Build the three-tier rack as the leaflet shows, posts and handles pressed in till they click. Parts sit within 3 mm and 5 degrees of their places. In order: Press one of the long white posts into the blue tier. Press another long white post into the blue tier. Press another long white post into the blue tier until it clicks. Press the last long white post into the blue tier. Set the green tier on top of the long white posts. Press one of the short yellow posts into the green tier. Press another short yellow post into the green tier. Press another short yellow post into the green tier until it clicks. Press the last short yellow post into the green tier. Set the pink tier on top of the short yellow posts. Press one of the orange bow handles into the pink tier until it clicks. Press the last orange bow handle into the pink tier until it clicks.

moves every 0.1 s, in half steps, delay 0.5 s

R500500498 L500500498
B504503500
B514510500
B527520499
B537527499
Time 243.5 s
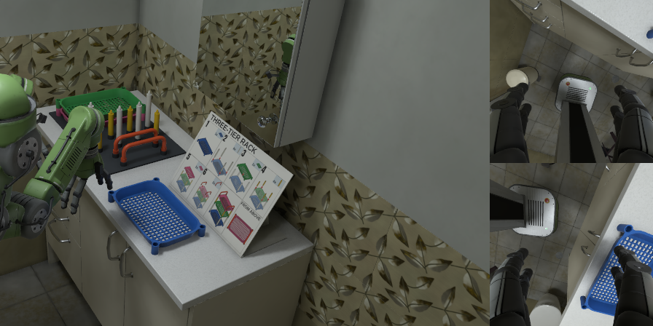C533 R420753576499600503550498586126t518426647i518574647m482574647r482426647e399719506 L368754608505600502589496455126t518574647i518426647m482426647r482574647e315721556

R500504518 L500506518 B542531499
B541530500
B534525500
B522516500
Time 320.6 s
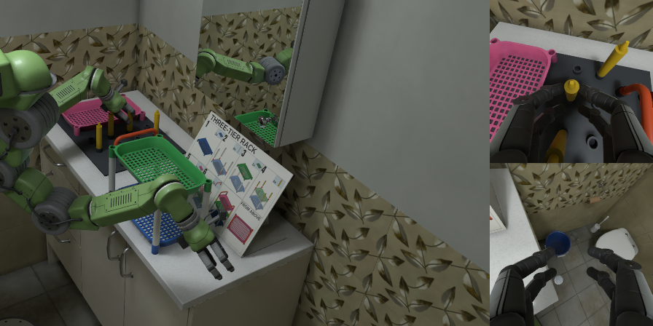C533 R521750515561579493523474406049t519468646i518533647m482532647r482467647e412731527 L424762715539578548577500437018t518516647i518483647m482485647r482518647e351727627

Lm500505500r500495500
Lr500495500
Lr500495500
Lt500482492i500526488m500526484r500476486
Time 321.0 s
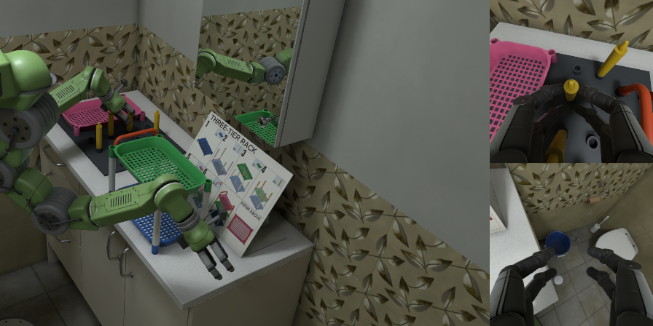C533 R521750515561579493523474406049t519468646i518533647m482532647r482467647e412731527 L424762715539578548577500437018t518516647i518482647m482491647r482512647e351727626

Lt500466480i500546469m500545462r500457464
Lt500458468i500554451m500552441r500449444
Lt500459469i500553452m500551443r500451447
Li500554452r500451448
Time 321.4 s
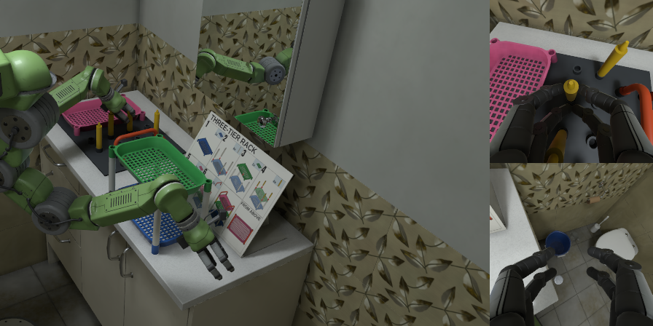C533 R521750515561579493523474406049t519468646i518533647m482532647r482467647e412731527 L424762715539578548577500437018t518516647i518482647m482494648r482508647e351727627

Lt500461471
L498496498
L498480498
L499462496
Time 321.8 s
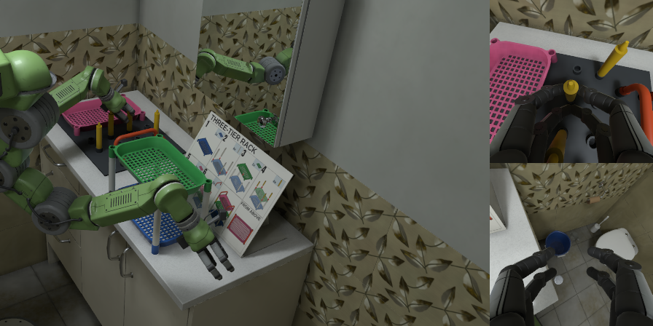C533 R521750515561579493523474406049t519468646i518533647m482532647r482467647e412731527 L424762715539578548577500437012t518512645i518484645m482496646r482505645e351727627

L509444482500504500500
L519436463498508502500
L532434445498510502500
L540436428496514503500
L545436421496516503500
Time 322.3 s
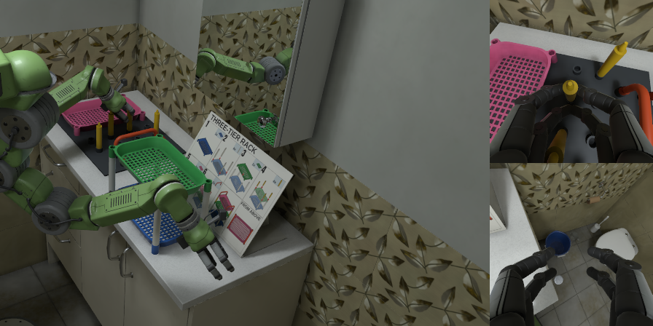C533 R521750515561579493523474406049t519468646i518533647m482532647r482467647e412731527 L424758715539578548577500437012t518512645i518484645m482496646r482505645e351727627

L546436423498516502500
L544438424498516502500
L543438422496516503500
L545438421496516503500
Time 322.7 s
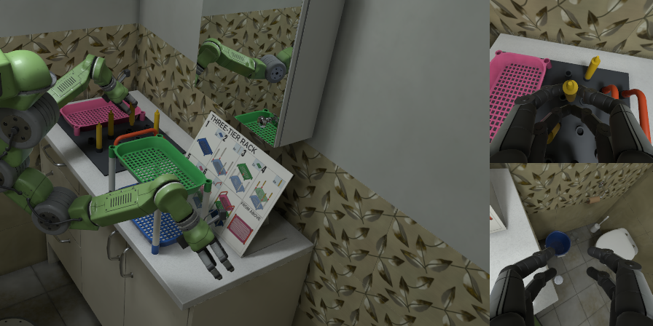C533 R521750515561579493523474406049t519468646i518533647m482532647r482467647e412731527 L429747706541579545573501432012t518512645i518484645m482496646r482505645e354723625

L546438423496516503500
L544438424498516502500
L543438422498516500500
L543438422498516500500
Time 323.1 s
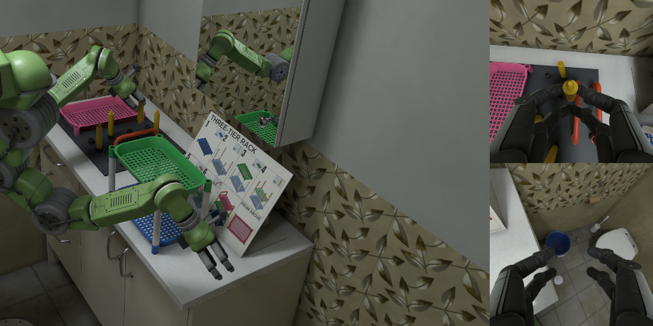C533 R521750515561579493523474406049t519468646i518533647m482532647r482467647e412731527 L439733689545581539565501424012t518512645i518484645m482496646r482505645e359718621

L544436424498516500500
L543438422498516500500
L543442420498518500500
L544450417498518498500
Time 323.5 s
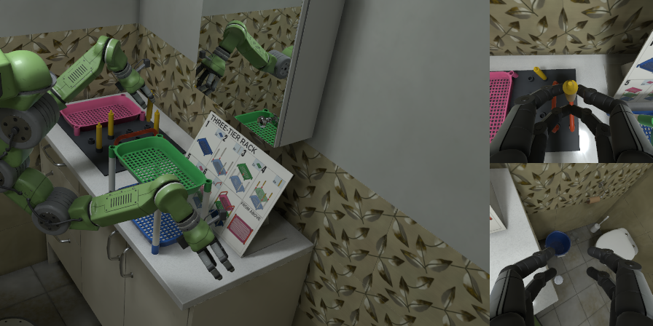C533 R521750515561579493523474406049t519468646i518533647m482532647r482467647e412731527 L449721673547582533556501417012t518512645i518484645m482496646r482505645e366711618

L548458415498518498500
L549466412500518498500
L551474410500520498500
L551486410500520498500
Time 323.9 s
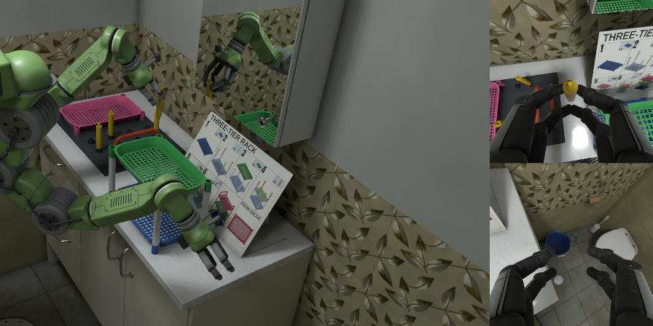C533 R521750515561579493523474406049t519468646i518533647m482532647r482467647e412731527 L459708656550583526545501411012t518512645i518484645m482496646r482505645e373702613

L551494408499520496500
L551500408499518496500
L551502408499518496500i500554451
L551506408501520496500
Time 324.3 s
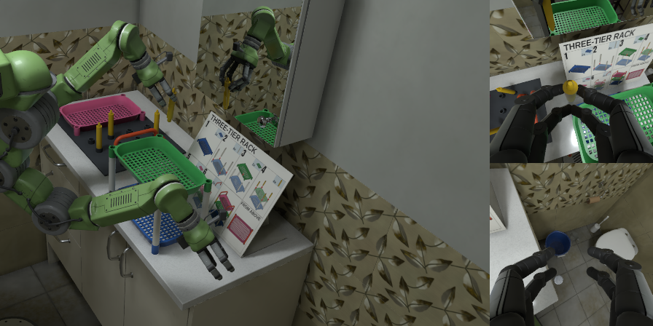C533 R521750515561579493523474406049t519468646i518533647m482532647r482467647e412731527 L471699637553583519533500406012t518512645i518484645m482496646r482505645e381696607

L551506408501520494500
L551510408501520494500
L551514410499518494500
L548522415499518494500
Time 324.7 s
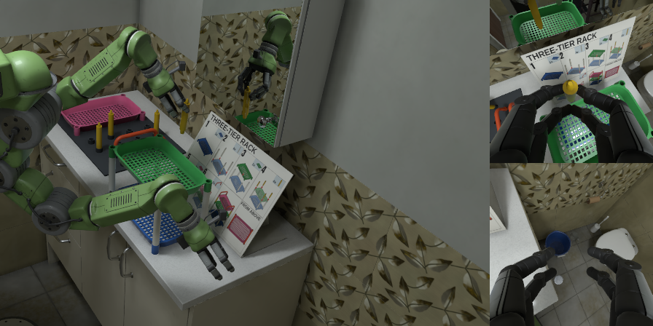C533 R521750515561579493523474406049t519468646i518533647m482532647r482467647e412731527 L483699617556582511520500402012t518512645i518484645m482496646r482505645e387693600

L540530426501516494500
L525536454501510494500
L508534480
L499520496
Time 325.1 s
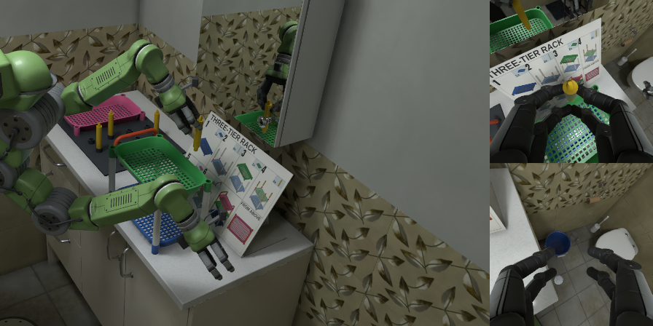C533 R521750515561579493523474406049t519468646i518533647m482532647r482467647e412731527 L495701597559580503505500400012t518512645i518484645m482496646r482505645e392690592

L496506501
hold
hold
hold
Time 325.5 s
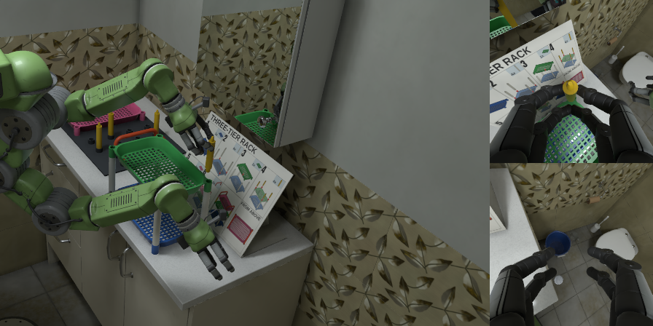C533 R521750514561579493523474406049t519468646i518533647m482532647r482467647e412731527 L503708584562579498496500400012t518512645i518484645m482496646r482505645e394692588

hold
hold
L494498501
hold
